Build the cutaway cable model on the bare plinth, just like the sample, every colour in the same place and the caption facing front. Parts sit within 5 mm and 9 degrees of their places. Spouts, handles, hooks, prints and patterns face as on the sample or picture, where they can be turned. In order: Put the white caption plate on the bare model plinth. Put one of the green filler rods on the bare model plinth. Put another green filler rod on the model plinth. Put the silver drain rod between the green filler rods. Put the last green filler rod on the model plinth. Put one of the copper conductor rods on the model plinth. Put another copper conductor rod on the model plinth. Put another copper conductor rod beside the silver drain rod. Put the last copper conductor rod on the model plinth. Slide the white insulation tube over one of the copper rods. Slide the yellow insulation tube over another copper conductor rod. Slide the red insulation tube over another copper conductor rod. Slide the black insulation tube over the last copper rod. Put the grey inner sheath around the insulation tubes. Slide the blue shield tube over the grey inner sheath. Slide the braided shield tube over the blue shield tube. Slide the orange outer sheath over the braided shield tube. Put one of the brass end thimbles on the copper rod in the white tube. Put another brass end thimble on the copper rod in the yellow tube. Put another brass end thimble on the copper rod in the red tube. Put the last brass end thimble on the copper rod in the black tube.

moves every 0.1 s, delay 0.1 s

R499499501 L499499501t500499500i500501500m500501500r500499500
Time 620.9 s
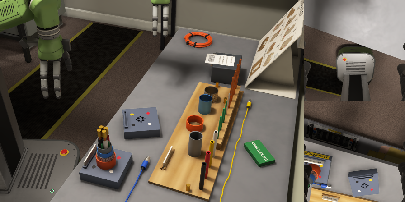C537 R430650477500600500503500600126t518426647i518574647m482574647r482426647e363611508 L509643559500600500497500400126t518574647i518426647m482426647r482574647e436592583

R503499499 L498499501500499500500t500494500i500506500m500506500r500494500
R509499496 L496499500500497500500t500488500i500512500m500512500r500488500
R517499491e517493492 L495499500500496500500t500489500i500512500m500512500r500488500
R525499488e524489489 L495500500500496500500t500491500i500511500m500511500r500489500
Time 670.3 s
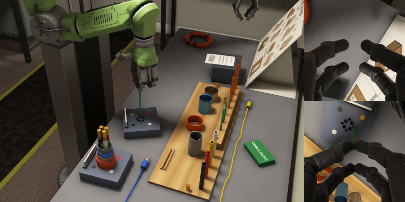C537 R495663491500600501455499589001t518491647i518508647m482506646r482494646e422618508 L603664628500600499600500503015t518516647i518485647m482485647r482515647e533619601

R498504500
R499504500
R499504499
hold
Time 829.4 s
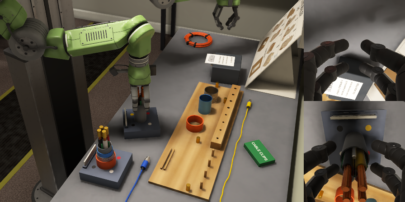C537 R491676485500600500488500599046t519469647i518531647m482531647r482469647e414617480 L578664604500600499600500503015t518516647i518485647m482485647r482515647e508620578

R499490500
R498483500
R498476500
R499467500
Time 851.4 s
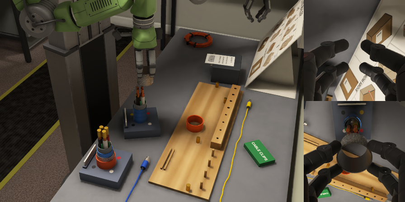C537 R496646486501600500488500599033t519476647i518525647m482526647r482475646e421605492 L611659612500600500600500502015t518516647i518485647m482485647r482515647e542619587

R496503498
hold
hold
R497504499
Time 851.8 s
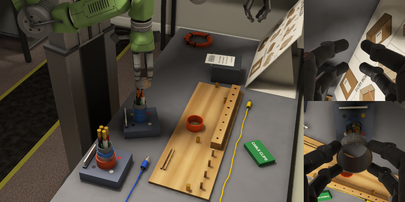C537 R494648485500600500488500599033t519476647i518525647m482526647r482475646e419606492 L611659612500600500600500502015t518516647i518485647m482485647r482515647e542619587

R495509499
R493511499
R492512499e494511501 Le500499500
R493514499t499506499i501492498m501491497r501506498
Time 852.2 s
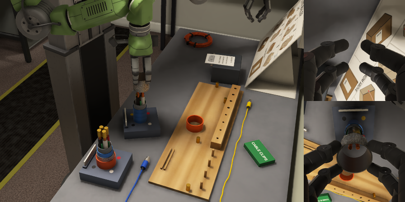C537 R492652485500600500488500599033t519476647i518525647m482526647r482475646e418607493 L611659612500600500600500502015t518516647i518485647m482485647r482515647e542619587

R495516499
R496518499
R498519500500499500500
R499519500
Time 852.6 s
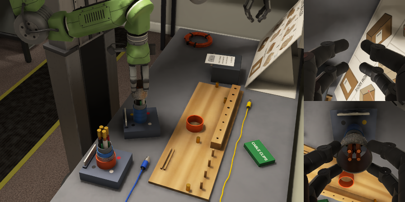C537 R491658485500600500488500599033t519475647i518525647m482525647r482475646e416611493 L611659612500600500600500502015t518516647i518485647m482485647r482515647e542619587

R499518499
R498516499
R498512500
R498509500
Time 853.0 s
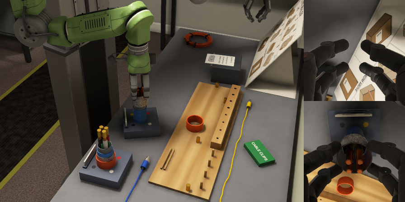C537 R491667485500600500488500599033t518475647i518525647m482525647r482475646e415614493 L611659612500600500600500502015t518516647i518485647m482485647r482515647e542619587

R499507500
R499506500
R499506500
R499509499
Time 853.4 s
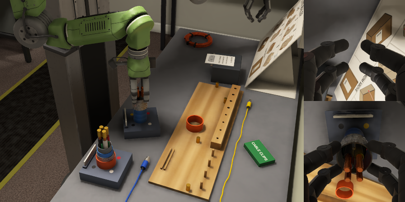C537 R491670485500600500488500599033t518475647i518525647m482525647r482475646e414615493 L611659612500600500600500502015t518516647i518485647m482485647r482515647e542619587

R499513499
R499517500
R498520500
R498519500
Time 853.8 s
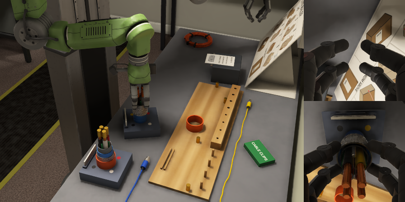C537 R491676485500600500488500599033t518475647i518525647m482525647r482475646e414616493 L611659612500600500600500502015t518516647i518485647m482485647r482515647e542619587

R499516499
R499511499
R499507500
Ri501492498m501492498r501507499
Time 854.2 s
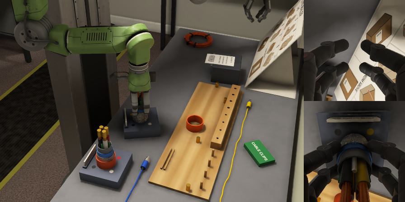C537 R491683485500600500488500599033t518475647i518525647m482525647r482475646e414617494 L611659612500600500600500502015t518516647i518485647m482485647r482515647e542619587

hold
hold
Rt500503499i500496499m500496499r500503499
Rt500501500i500500501m500499500r500500499
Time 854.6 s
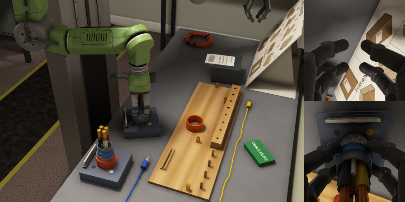C537 R491683485500600500488500599033t518475647i518525647m482525647r482475647e414617493 L611659612500600500600500502015t518516647i518485647m482485647r482515647e542619587

Rt500499500i500501500m500501500r500499500
Rt500498500i500502500m500502500r500498500
Rt500498500i500502499m500502500r500498500
Rt500497500i500503500m500503500r500497500
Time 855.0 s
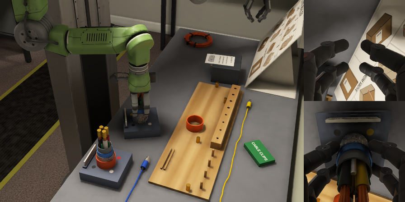C537 R491683485500600500488500599037t519473647i518527647m482527647r482473647e414617493 L611659612500600500600500502015t518516647i518485647m482485647r482515647e542619587

Rt500492500i500508500m500508500r500492500
Rt500488499i500512500m500512500r500488500
Rm500509499r500491500
Ri500506499
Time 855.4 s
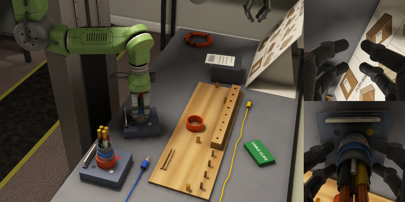C537 R491683485500600500488500599051t519466647i518533647m482534647r482466647e414617493 L611659612500600500600500502015t518516647i518485647m482485647r482515647e542619587

Rm500502500
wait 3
R499498499
R498494499
R498486500500500498500
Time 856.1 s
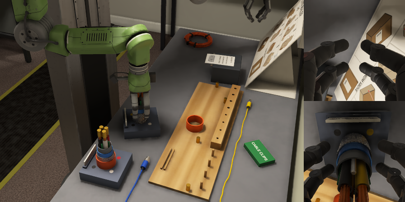C537 R491683485500600500488500599063t519460646i518539646m482539647r482461646e414617493 L611659612500600500600500502015t518516647i518485647m482485647r482515647e542619587

R498479500500500497500
R498470500500500497500
R498461500501500496500
R499458500501500495500
